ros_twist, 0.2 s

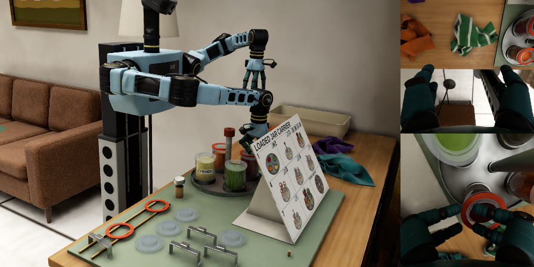R 505 47 115, 0 -1 -100, -94 33 0, 16, tips 19 -16 109, 19 16 109, -19 16 109, -19 -16 109. L 363 325 309, 0 0 -100, 0 -100 0, 112, tips 19 66 131, 19 -66 131, -19 -66 131, -19 66 131. Base. Camera 973 -1160 611, -48 82 -31, 86 52 3

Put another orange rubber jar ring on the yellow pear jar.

right_twist: {linear: {x: 0.000, y: -0.005, z: 0.086}, angular: {x: 0.00, y: 0.00, z: 0.00}}
right_gripper: {position: 0.017}
right_thumb: {thumb_x: 0.000, thumb_y: -0.010, thumb_z: 0.000}
right_index: {index_x: 0.000, index_y: 0.013, index_z: 0.000}
right_middle: {middle_x: 0.000, middle_y: 0.007, middle_z: 0.000}
right_ring: {ring_x: 0.000, ring_y: -0.007, ring_z: 0.000}
left_twist: {linear: {x: 0.000, y: 0.000, z: 0.000}, angular: {x: 0.00, y: 0.00, z: 0.00}}
left_gripper: {position: 0.112}
left_thumb: {thumb_x: 0.000, thumb_y: 0.000, thumb_z: 0.000}
left_index: {index_x: 0.000, index_y: 0.000, index_z: 0.000}
left_middle: {middle_x: 0.000, middle_y: 0.000, middle_z: 0.000}
left_ring: {ring_x: 0.000, ring_y: 0.000, ring_z: 0.000}
cmd_vel: {linear: {x: 0.000, y: 0.000}, angular: {z: 0.00}}
